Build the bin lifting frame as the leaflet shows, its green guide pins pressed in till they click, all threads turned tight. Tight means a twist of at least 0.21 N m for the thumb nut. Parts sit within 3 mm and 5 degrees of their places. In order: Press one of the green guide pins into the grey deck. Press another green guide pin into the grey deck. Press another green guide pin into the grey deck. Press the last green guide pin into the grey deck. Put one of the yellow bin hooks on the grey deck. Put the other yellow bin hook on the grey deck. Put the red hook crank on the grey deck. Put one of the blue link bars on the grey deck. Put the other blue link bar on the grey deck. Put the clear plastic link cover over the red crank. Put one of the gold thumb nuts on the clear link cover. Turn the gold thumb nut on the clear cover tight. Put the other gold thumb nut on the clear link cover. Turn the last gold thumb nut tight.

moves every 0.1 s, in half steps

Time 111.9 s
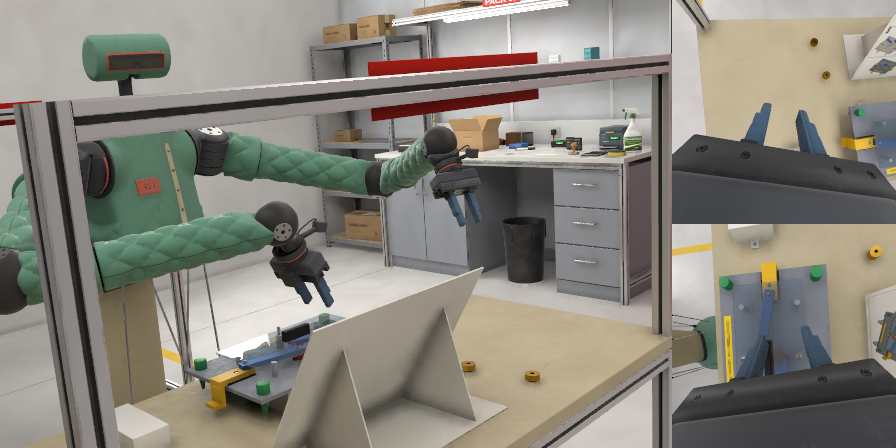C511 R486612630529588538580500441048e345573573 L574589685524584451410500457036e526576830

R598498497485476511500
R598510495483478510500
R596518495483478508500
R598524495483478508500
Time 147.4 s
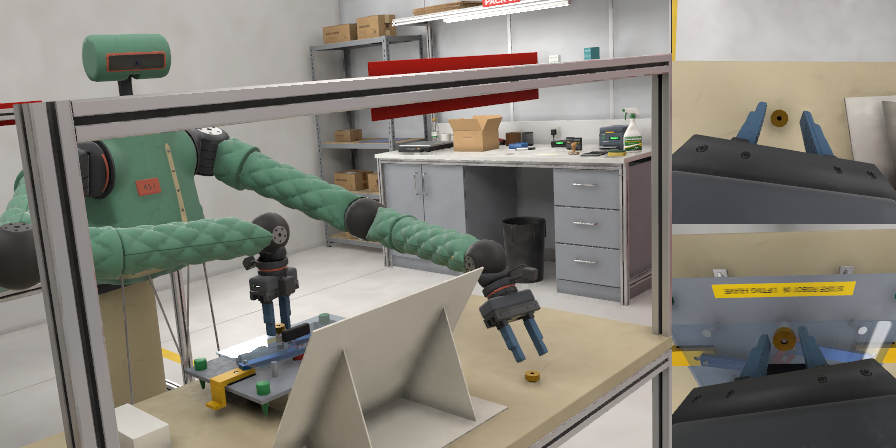C511 R459630640500600500556500583040e353562572 L587642603529580447412500452048e511590745

hold
hold
R498496502500500500494
hold
hold
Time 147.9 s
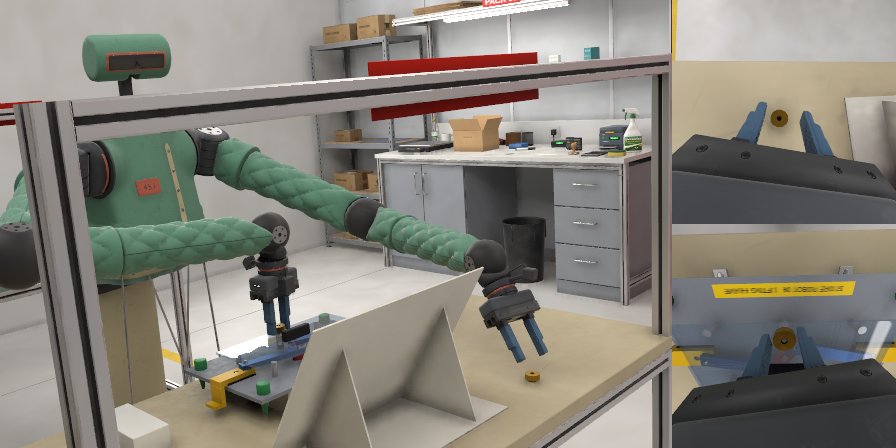C511 R459630640500600500556500583034e353562572 L587642603529580447412500452048e511590745

R500498504500500500494
hold
R498498504500500500494
hold
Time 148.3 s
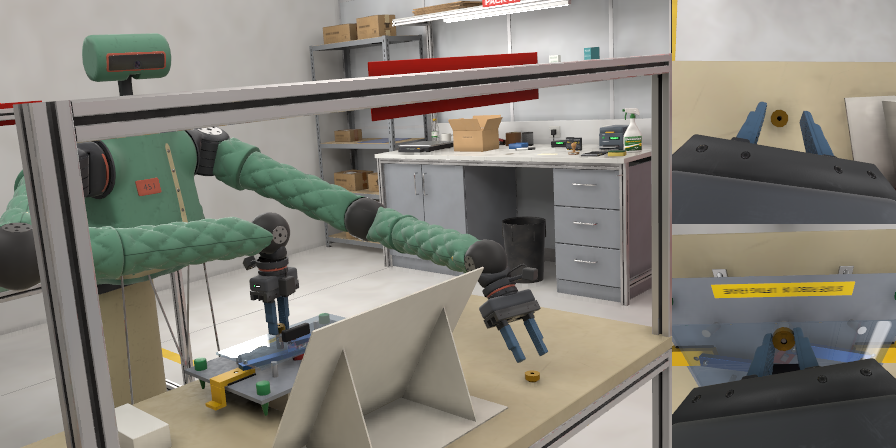C511 R459630640500600500556500583028e353562572 L587642603529580447412500452048e511590745

R498496504500500500494
R498496504500522500500 L498502504
R498496504500564500500 L500514504
R498496504500594500500e506512503 L500526504
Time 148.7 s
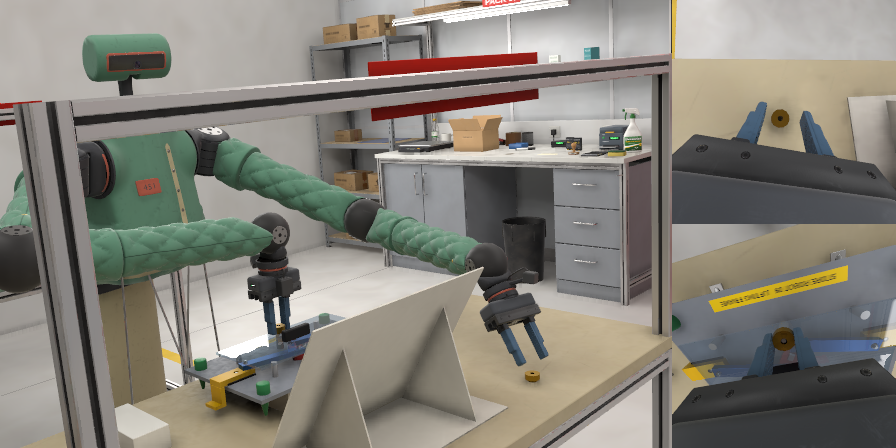C511 R459630640500600500572500569027e353563573 L587644603529580447412500452048e511590745

R498496504500606500500 L498534504
R498496504500604500500 L498532504
R500496504500604500500 L498524504
R500496504500606500500 L496512504
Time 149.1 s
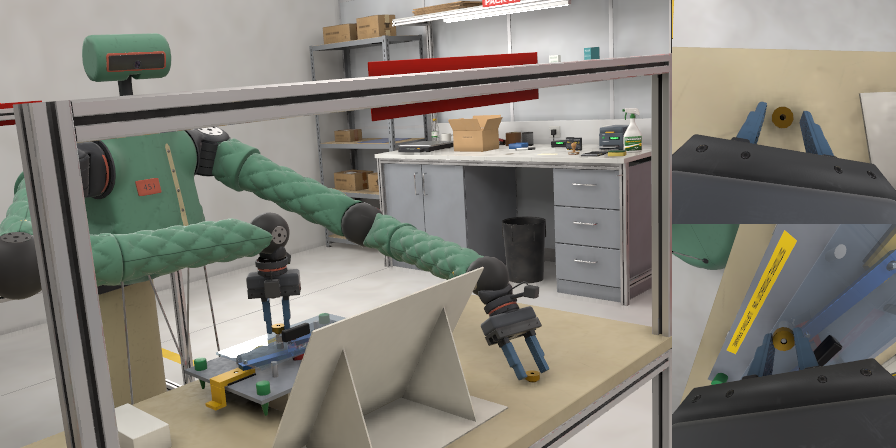C511 R459630640500600500600500499027e352566573 L587651603528580447412500452048e509593743

R500496504500606500500
R500496504500604500500e507520505
R502496504500606500500
R502496504500604500500
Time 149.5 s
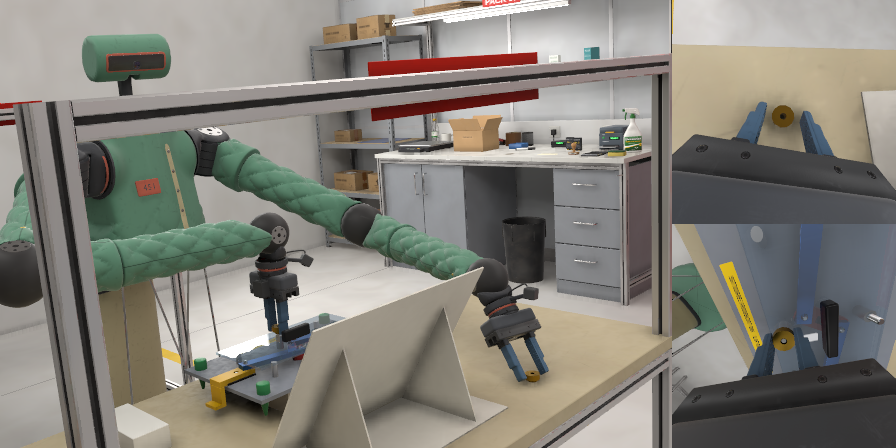C511 R459630640500600500563500423027e352570574 L587652603529580447412500452048e509593743

R502496504500606500500
R502496504500606500500
R502496502500604500500e507520507
R502496502500604500500
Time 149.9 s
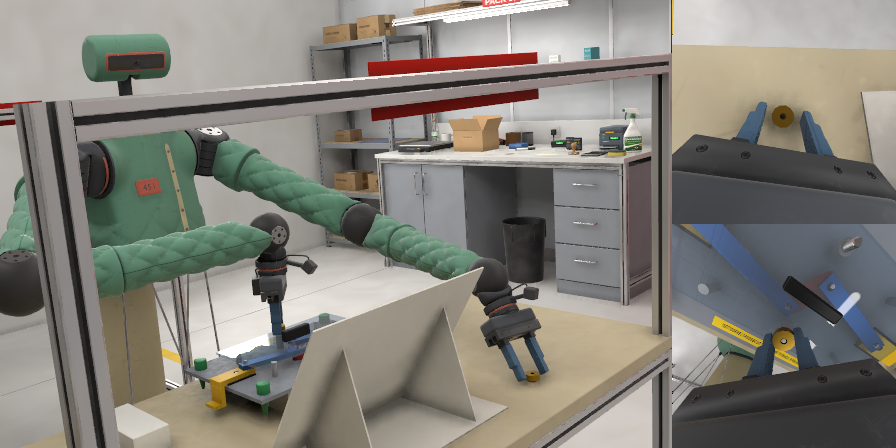C511 R459630640500600500491500400027e351574575 L587652603529580447412500452048e509593743

R502496502500606500500
R502496502500606500500
R502496502500606500500
R502496502500606500500e505522508
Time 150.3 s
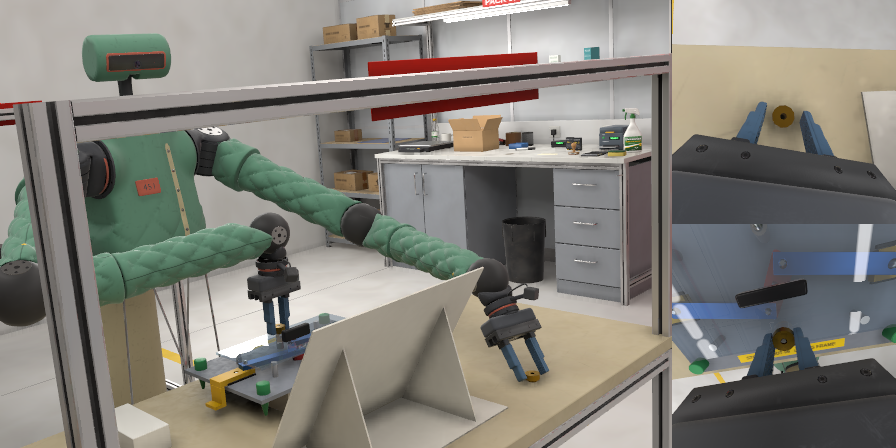C511 R459630640500600500423500436027e350580576 L587652603529580447412500452048e509593743

R502496500500606500500
R502496500498606500500
R502496500498608500500
R502496500498582500500
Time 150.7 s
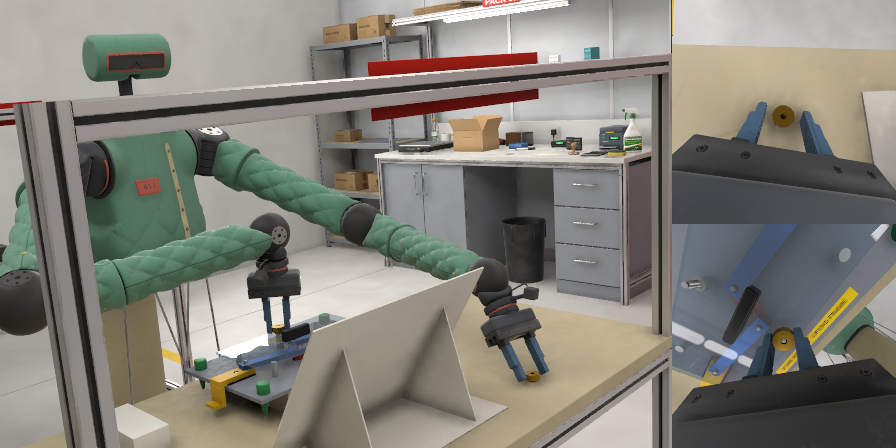C511 R459630640500600500400500499027e350584578 L587652603529580447412500452048e509593743

R502496500498540500500
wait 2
R500496500
hold
L500496504
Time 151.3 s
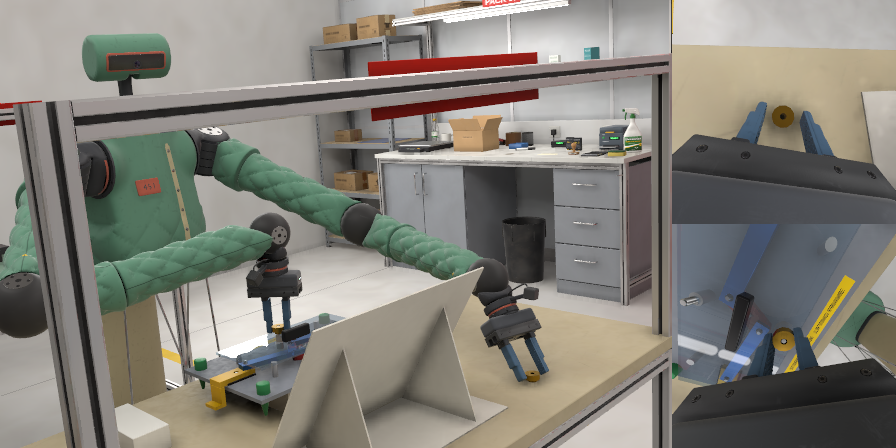C511 R459630640500600500401500516027e350586578 L587652603529580447412500452048e509593743

L501494506
L499494506
hold
hold
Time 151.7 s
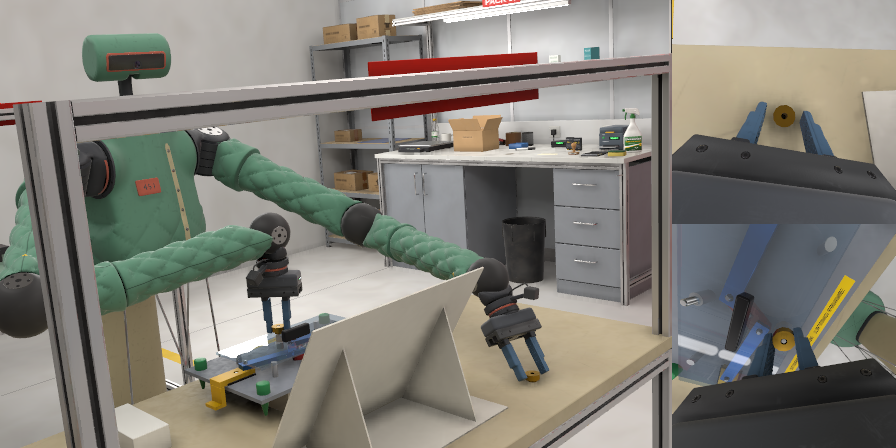C511 R459630640500600500401500516027e350586578 L587652604529580447412500452048e509593743

hold
R500496500500542500500
R500496500500574500500e505518508
R500496500498556500500
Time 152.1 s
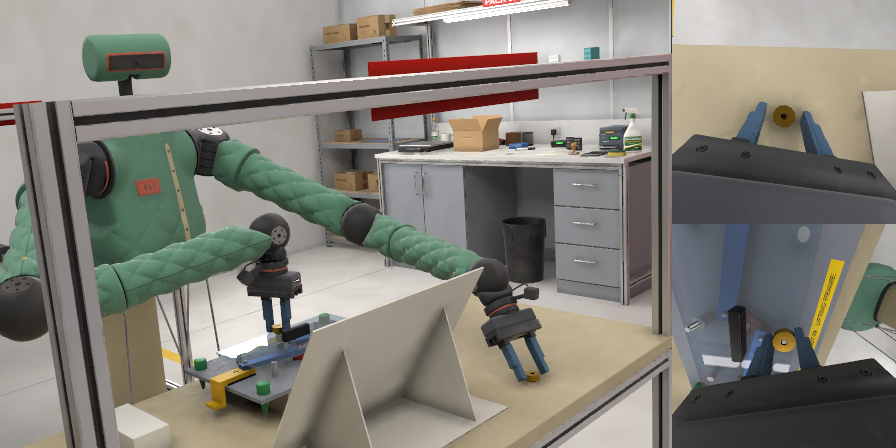C511 R459630640500600500411500546029e350587579 L587652603529580447412500452048e509593743

R500496502498522500494
hold
hold
hold
hold
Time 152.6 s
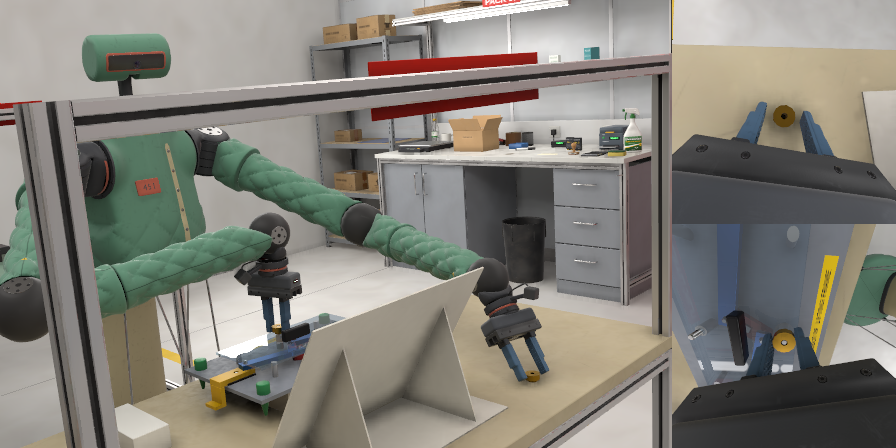C511 R459630640499600500413500549029e350588579 L587652604529580447412500452048e509593743

R502496504500500498514 L498496504500500498460
L498496504500500498460
L498496504500500500460
L498494504500500500490
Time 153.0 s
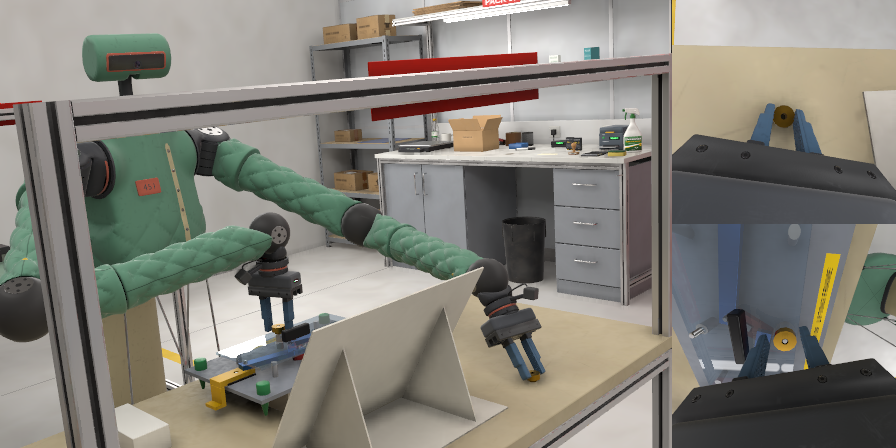C511 R459630640500600500413500549043e350588579 L587652604529580447412500452027e509593743

R498486502 L498484504500500500490
R498466502 L498466502500500500490
R495446490496494502500 L488442505498498500500
R489434467490484505500 L473422509
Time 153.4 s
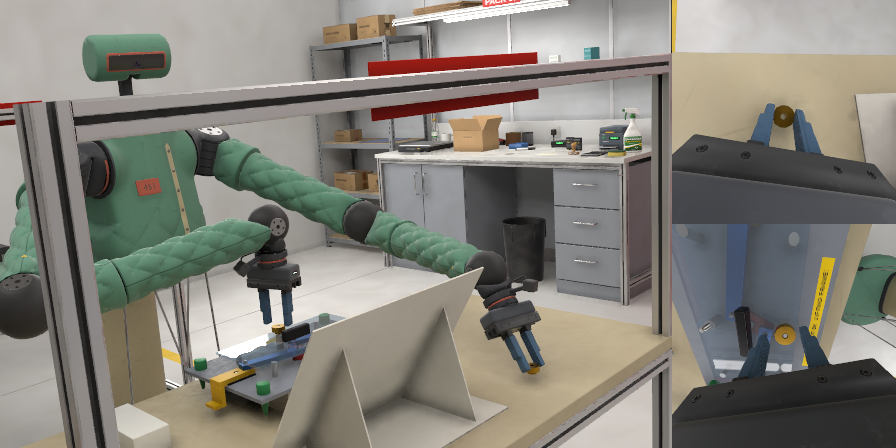C511 R459624639500600499412500548043e350585578 L587646604529580447413500452027e511591746

R481436442487476507500 L453416510500496500500
R475444420483470508500 L429418511
R471460408481470508500 L413434512500496502500
R470468398480470506500e456454482 L403446513500496502500
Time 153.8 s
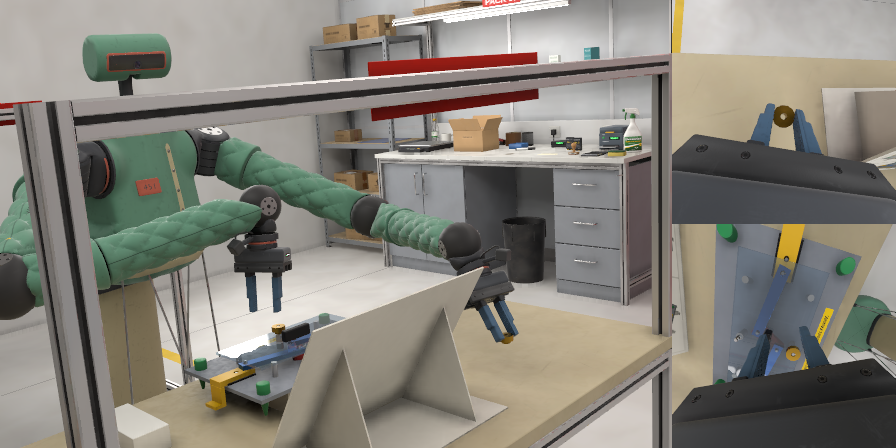C511 R454613622496599486404500529043e344574574 L573630606531580448414500449027e516590756

R471478400482470504500e452460484 L399458513500496502500e497518514
R472482396480470504500e451466488 L395464516500496500500
R472486398480470504500e447472491 L393472516500496500500
R472488398480470502500e443474493 L393476516500496502500
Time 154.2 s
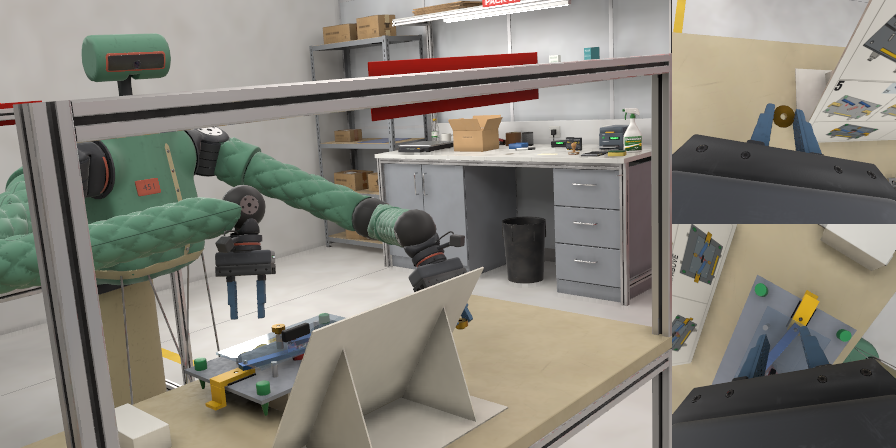C511 R448610599498596473400500507043e331566571 L551623609533580449416501446027e517593762

R472492398480470500500e439478496 L391480516500496502500
R472494398480470498500e436482498 L391484516500496500500
R474494396480468496500e432484500 L387488514500496500500
R475498400480470496500e440488504 L391492514502496502500
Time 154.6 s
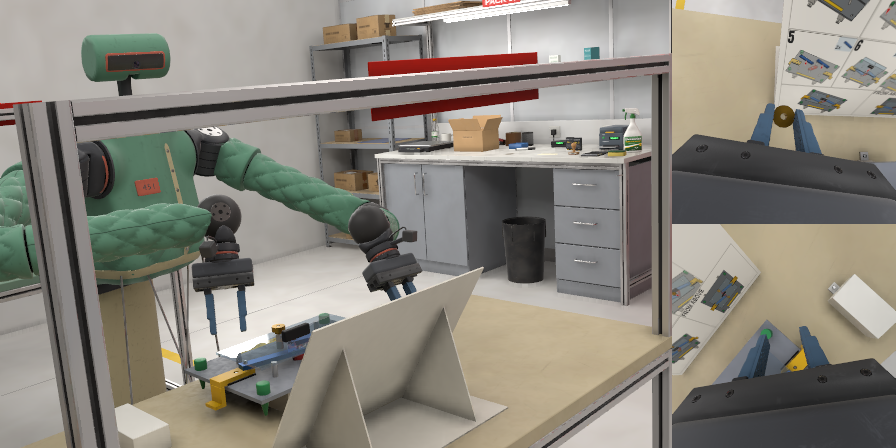C511 R442609577507591460401500484043e315560570 L528619612535579450417500444027e516597764

R475502402480472496500e442488505 L389492516500496502500
R478504414484474496500 L391494516500496500500
R484502433487478495500 L389500516500496500500
R490502455489484495500 L389500516500496502500
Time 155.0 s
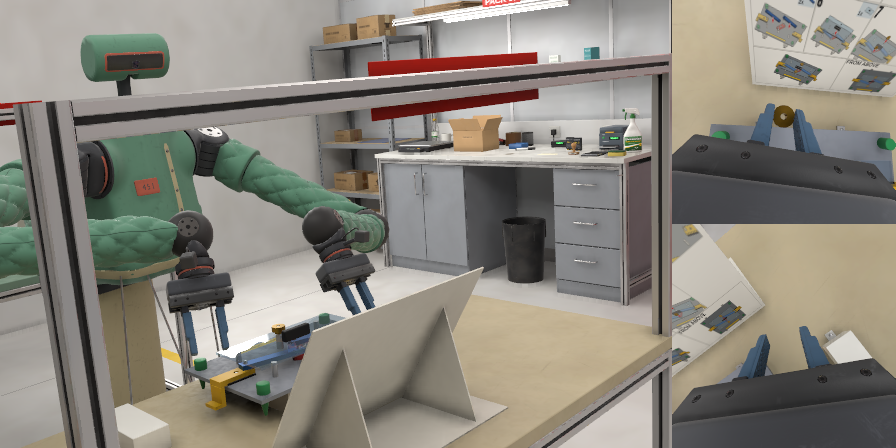C511 R437610557518586451406500465043e301557572 L504619615536580451419500441027e512602762

R494500476494492497500 L397502516500496502500
L405506513502496500500
L421508511
L447504509500498500500
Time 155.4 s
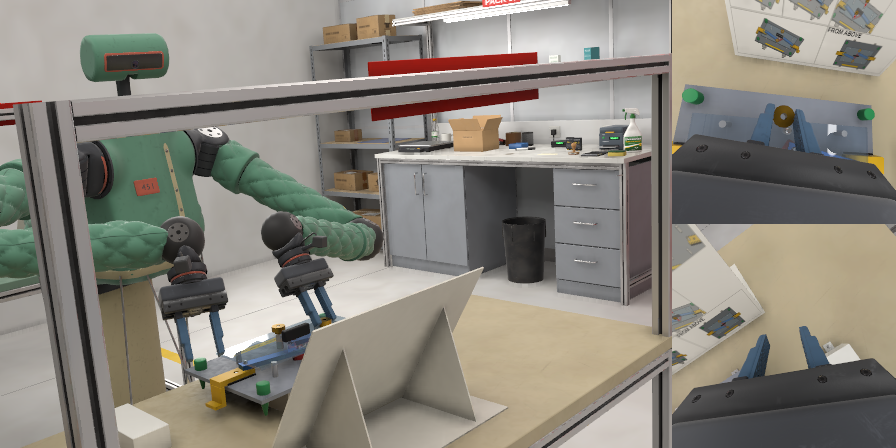C511 R436611554521584450408500462043e299557572 L486620617537580453421501439027e508607758

L469502507
R500496504 L486500505
hold
hold
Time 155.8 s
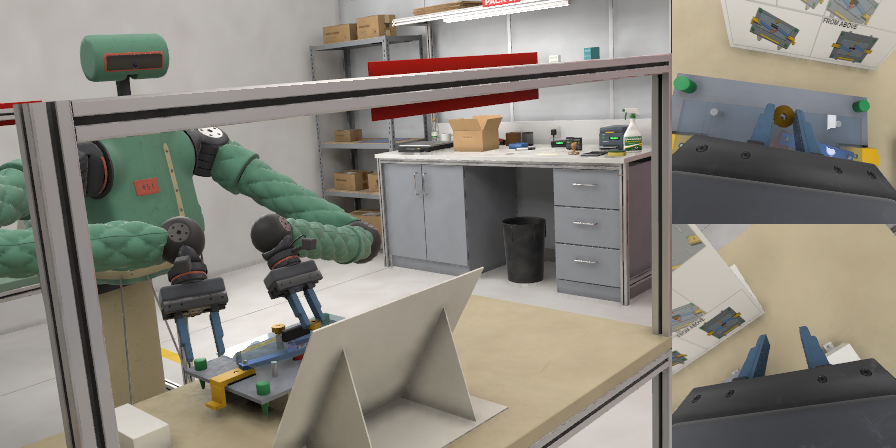C511 R436611554521584450408500462043e299557572 L480621618537580453421500438027e507608757

L498508504
L496520504
L496522504
L498518502
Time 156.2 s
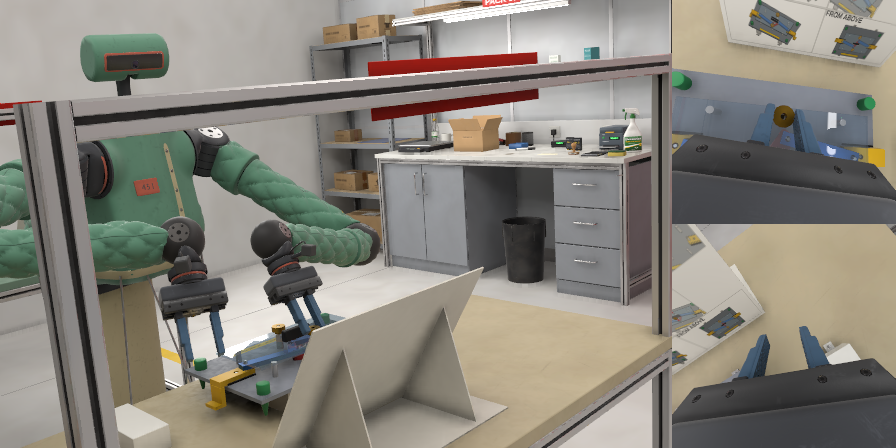C511 R436611554521584450407500462043e299557572 L479625618537580453421500438027e506610758

L500514502
L500512504
hold
L498500504
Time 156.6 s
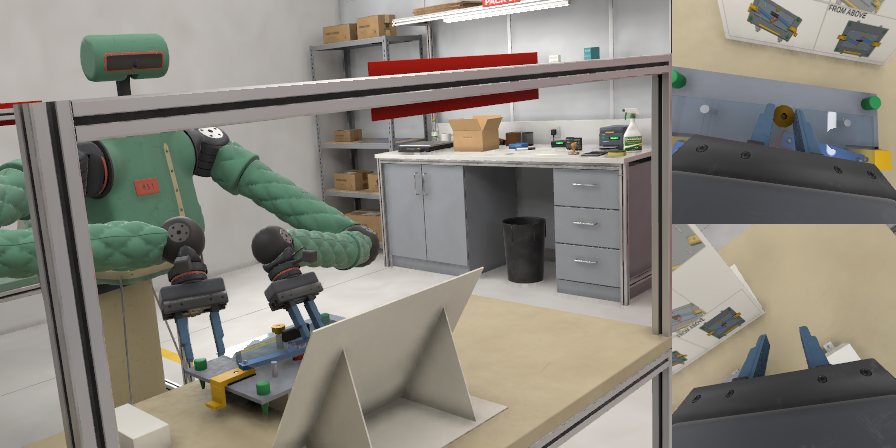C511 R436611554521584450407500462043e299557572 L480627618537580453421500438027e506611758

hold
hold
L498502504500500502517
hold
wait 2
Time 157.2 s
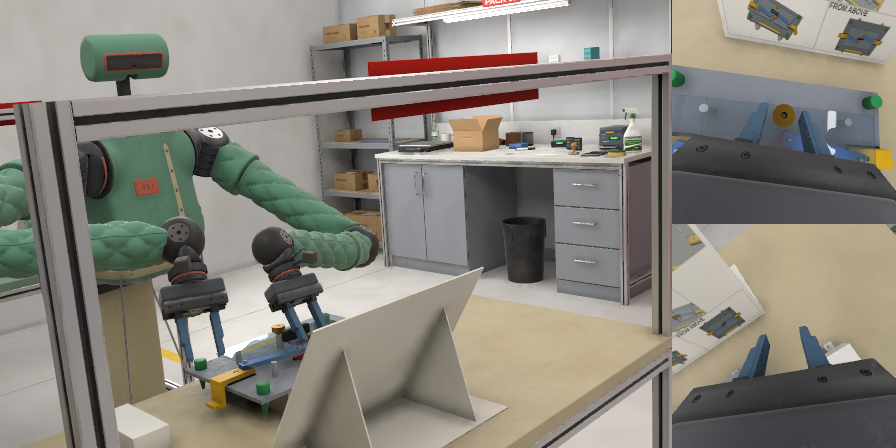C511 R436611554521584450408500462043e299557572 L479628618537580453421500439044e505611758

L500496502
hold
L498496504504500502500
L498496504509500505500
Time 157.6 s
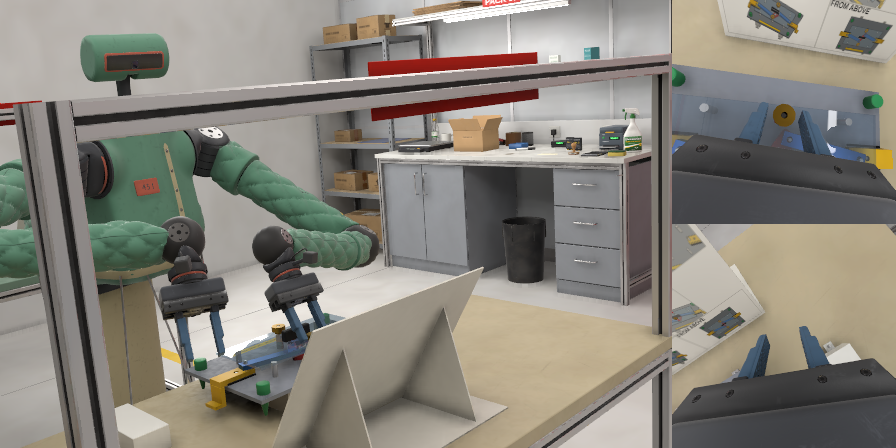C511 R436611554521584450408500462043e299557572 L479628618536582455421500438044e505611758

L498494504515500513500
L498494504522500518500
L496492504526500522500
L498494504528500523500
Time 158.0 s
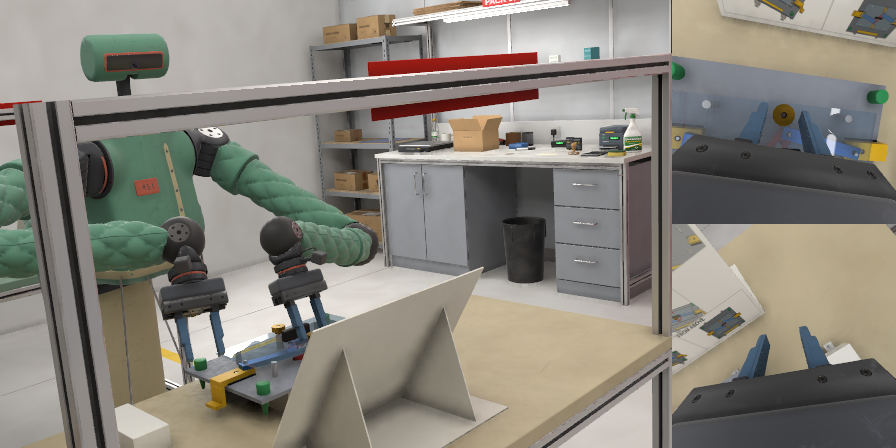C511 R436611554521584450407500462043e299557572 L479627618526591467421500438044e505608753

L498498504530500523500
L498500504530500523500
L498500504528500521500e490478453
L496502504526500520500e500464460
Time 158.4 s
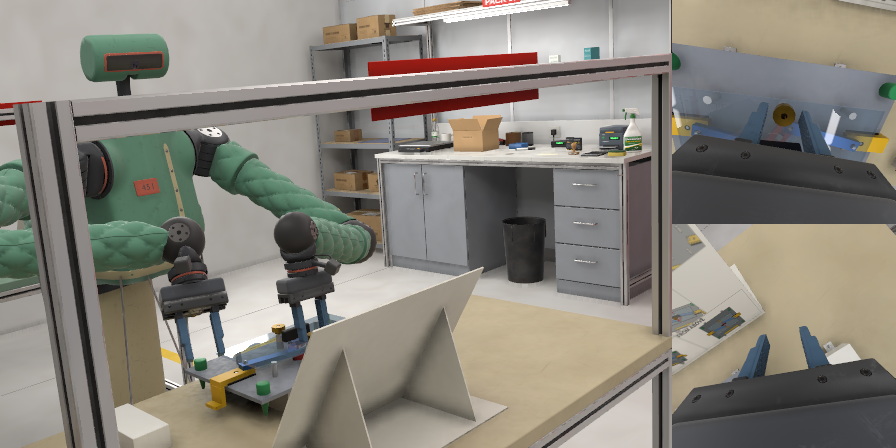C511 R436611554521584450407500462043e299557572 L479628619508599490421500438044e503605745

L497502506522500516500e505460467
L499500506515500513500e506464475
L498500504507500507500
L500498504502500502500
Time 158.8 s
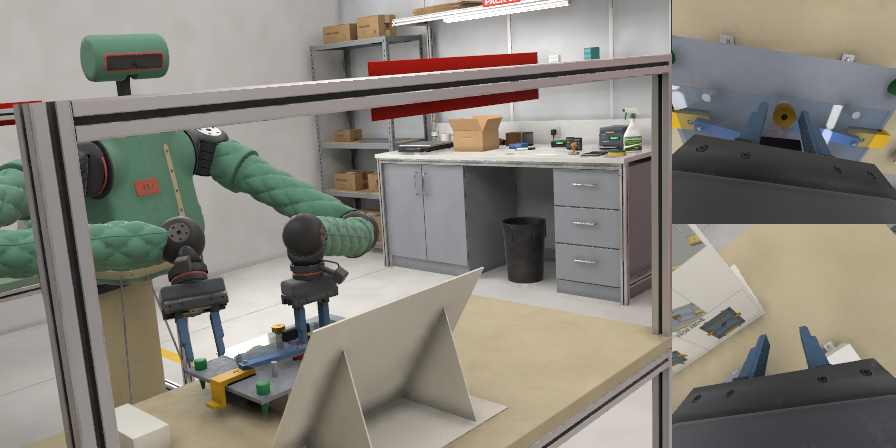C511 R436611554521584450408500462043e299557572 L479629619500600500421500438044e505598741

L498498504
hold
hold
L500496502500500500460
L500496502500500500460
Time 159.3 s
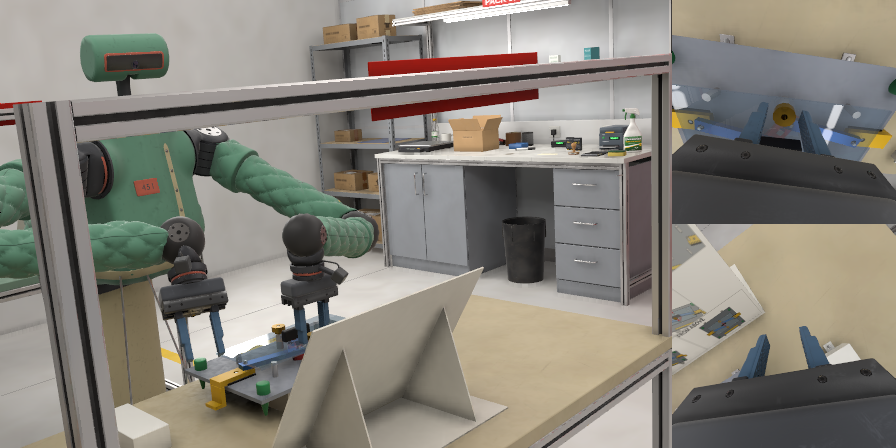C511 R436611554521584450407500462043e299557572 L479629619500600500421500439042e505598741

L498496502500500500460
L498498504500500500469
hold
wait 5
Le501488490
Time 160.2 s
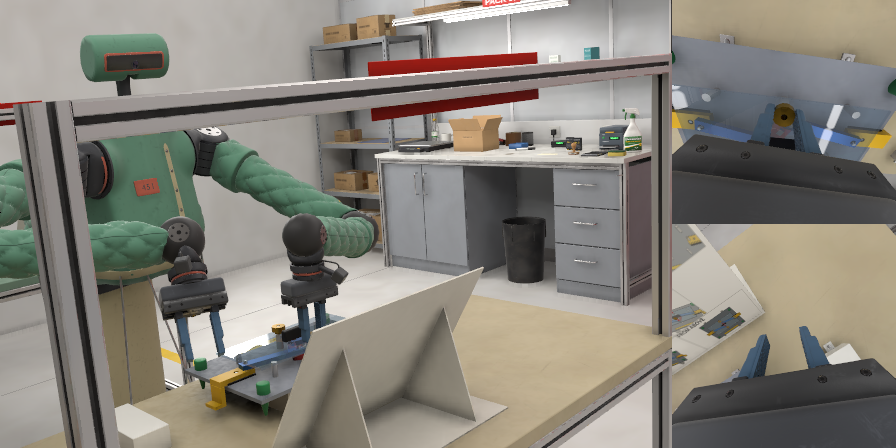C511 R436611554521584450407500462043e299557572 L479629619500600500421500439027e505598741

L498500504500506500500e509472491
L498500504500540500500e517456492
L498500504500578500500
L498500504500600500500
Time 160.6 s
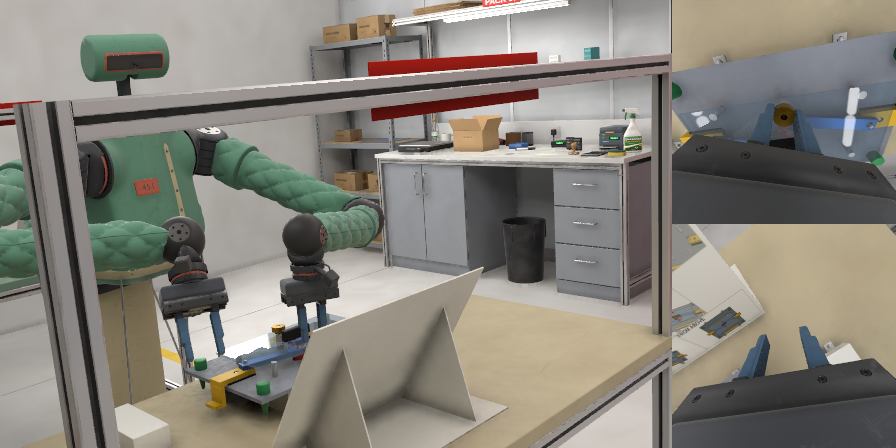C511 R436611554521584450408500462043e299557572 L479629619500600500404500473027e509590741

L498500504500608500500
L498500504500610500500
L498500504500610500500
L498500504500608500500e503476488
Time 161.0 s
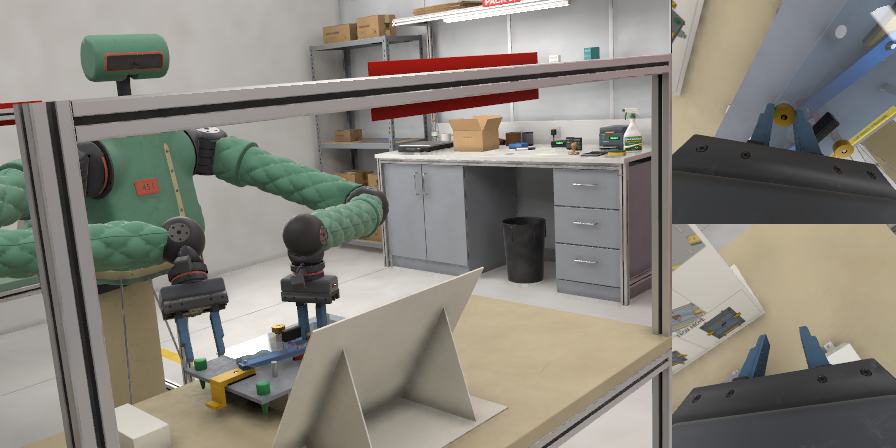C511 R436611554521584450408500462043e299557572 L479629619500600500409500542027e512582741

L498500504500610500500
L498500504500610500500
L498500504502610500500
L498500504502612500500
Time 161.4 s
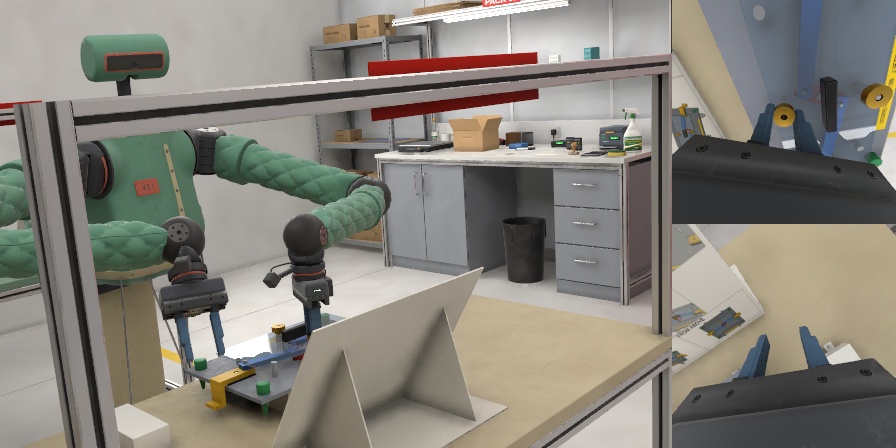C511 R436611554521584450407500462043e299557572 L479629619500600500478500598027e514575741

L496500504500610500500e499482488
L496500504500610500500
L498500504500610500500
L496500504500612500500
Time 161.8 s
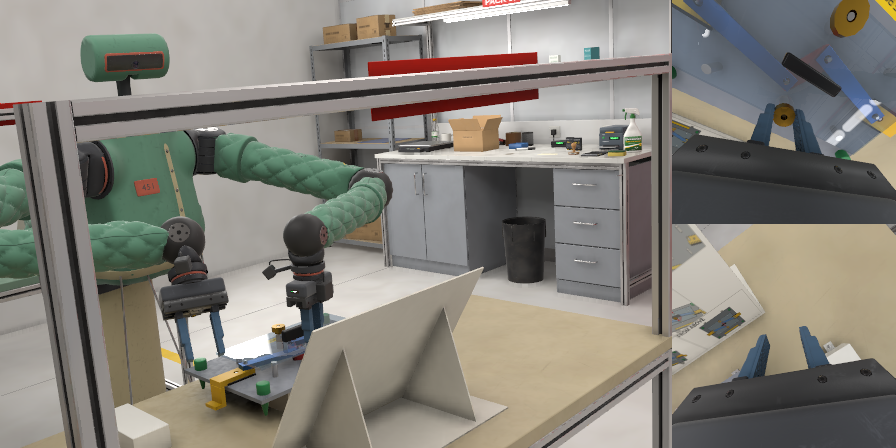C511 R436611554521584450408500462043e299557572 L479629619500600500549500587027e516570741

L498500504500608498500e495490484
L498500504500608500500
L499500506500608500500
L499498506500572500500
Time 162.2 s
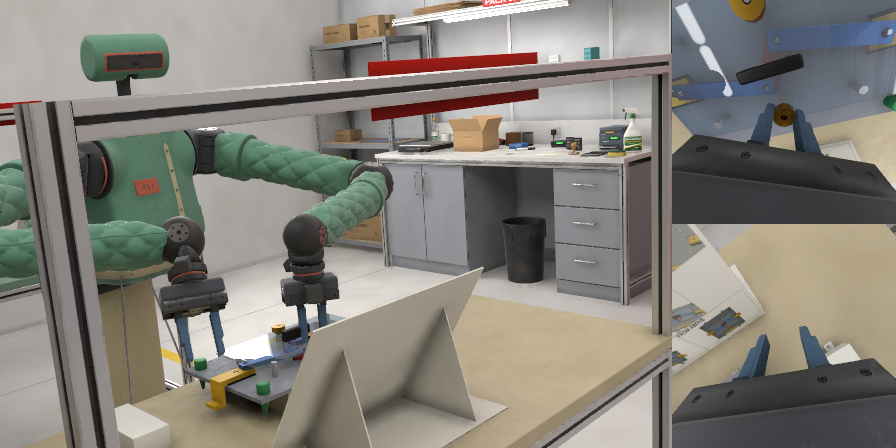C511 R436611554521584450407500462043e299557572 L479629619500600500598500519027e517566740

L499498506500532500500
hold
hold
L499498506500500500513
hold
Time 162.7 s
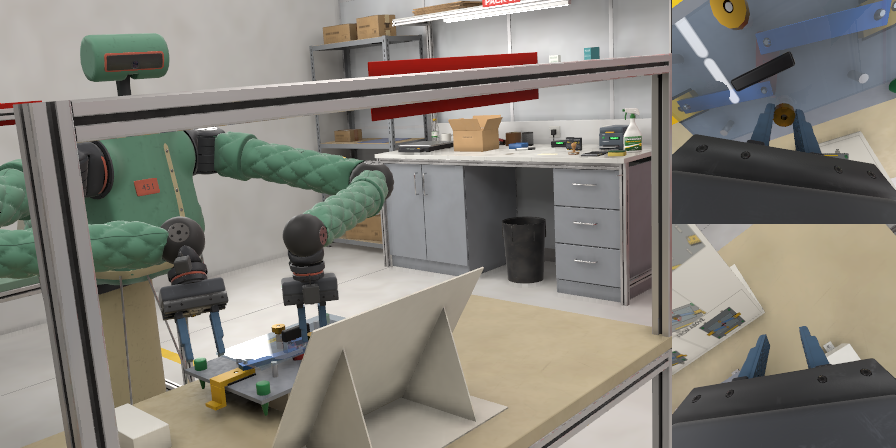C511 R436611554521584450407500462043e299557572 L479629619500600500599500512027e517565741

hold
L498498504500498500500
L498498502500496500500
L498498502500462500500
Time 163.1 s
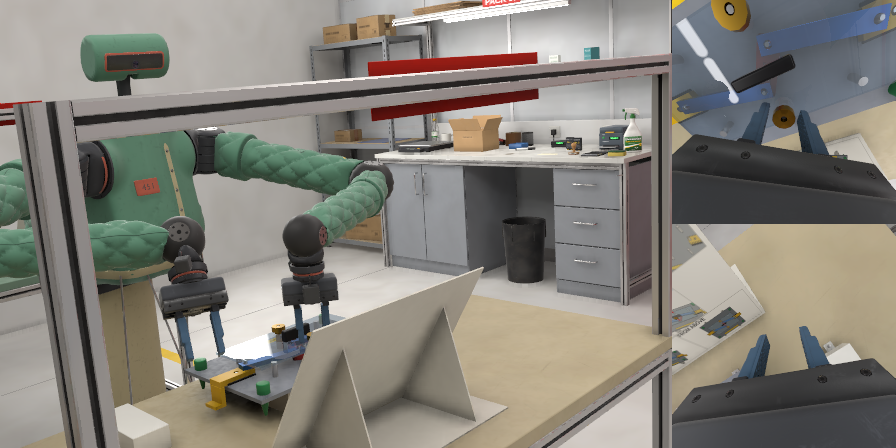C511 R436611554521584450408500462043e299557572 L479630619500600500599500516040e517565741

L500496502500418500500
L500496502500394500500
L500496502500388500500
L498498504500386500500e487534491
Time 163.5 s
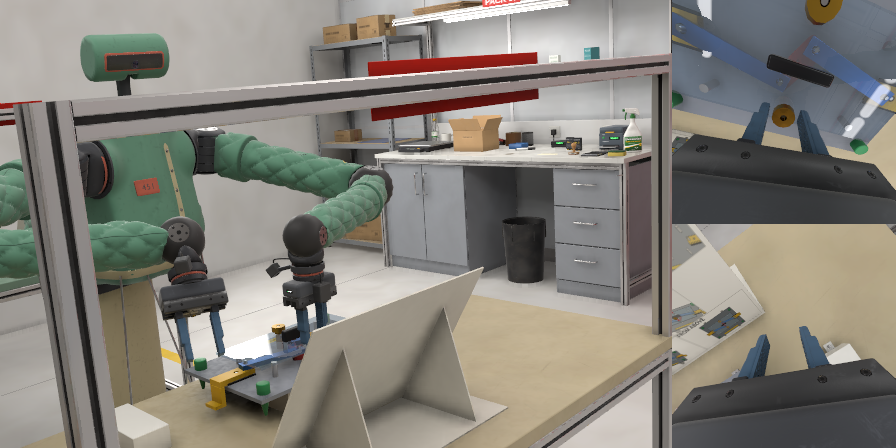C511 R436611554521584450407500462043e299557572 L479629619500600500567500574040e516568741

L498498504500388500500
L500496502500388500500
L500496502498388500500
L498498502498388500500
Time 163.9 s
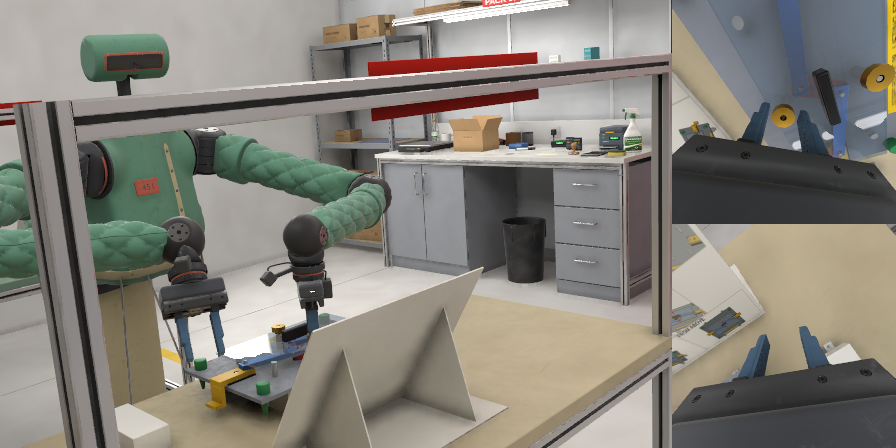C511 R436611554521584450408500462043e299557572 L479629619500600500489500599040e515574741

L498498504500390500500e485532489
L498496504500388500500
L500498504500390500500
L500496502500388498500e481536488
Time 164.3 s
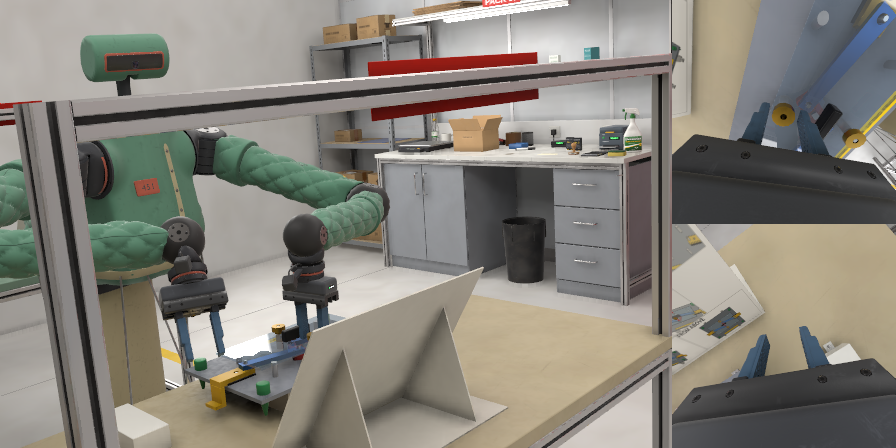C511 R436611554521584450408500462043e299557572 L479629619500600500414500551040e513580742

L498498502500386500500
L498498502500386500500
L500498502500390500500
L500496504500390498500e477538488
